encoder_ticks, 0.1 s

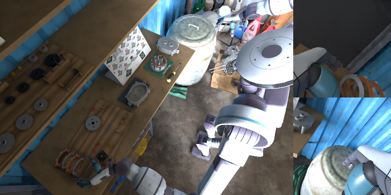R joints 62 140 -78 133 65 -11 48, 299 -654 151, 0 0 -100, 94 -35 0, 119, tips 21 -14 152, 30 130 154, 6 130 155. L joints 22 51 5 101 -14 -48 148, 739 699 83, 96 2 -29, 2 -100 0, 119, tips 21 14 152, 33 -128 154, 9 -130 155. Torso joints 448. Base. Camera 327 560 1185, 23 -37 -90, -89 -45 -5
2755,3636,1157,3557,2793,1922,2598,119,21,-14,152,30,130,154,6,130,155,2297,2631,2110,3192,1890,1499,3734,119,21,14,152,33,-128,154,9,-130,155,448,0,0,2048

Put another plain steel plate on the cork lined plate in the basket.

2755,3636,1157,3557,2793,1922,2598,119,21,-14,152,30,130,154,6,130,155,2308,2627,2103,3183,1887,1501,3732,119,22,15,152,34,-130,154,9,-129,155,447,0,0,2048
